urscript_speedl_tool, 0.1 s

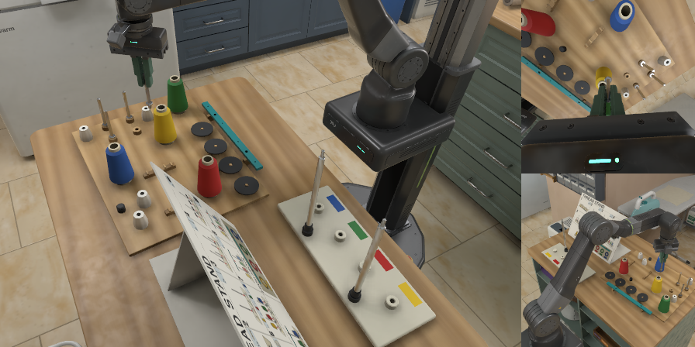R -236 555 823, -1 100 0, -99 -1 12, 7. Base. Camera 764, 3 72 70, 100 -4 0

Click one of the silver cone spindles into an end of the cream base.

speedl(in_tool([0.116, -0.194, -0.094, 0.02, -0.01, 0.38]), a=5)
rq_move(255)
set_base([0.000, 0.000, 0.00])
